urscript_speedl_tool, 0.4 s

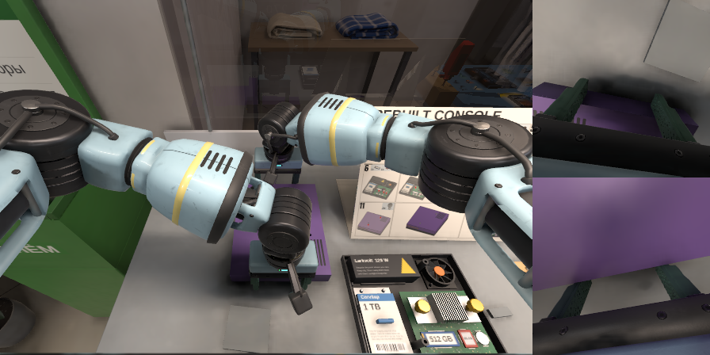R 28 497 431, 0 100 8, -100 0 0, 85. L 28 497 169, 0 100 -7, -100 0 0, 85. Base. Head 0 47. Camera 521, 0 74 68, 100 0 0

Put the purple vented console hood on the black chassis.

speedl(in_tool([-0.019, 0.000, 0.001, 0.00, 0.00, 0.00]), a=5) # right
rq_move(58) # right
speedl(in_tool([0.020, 0.000, 0.002, 0.01, 0.01, 0.01]), a=5) # left
rq_move(57) # left
set_base([0.000, 0.000, 0.000])
set_head([0.00, 0.00])
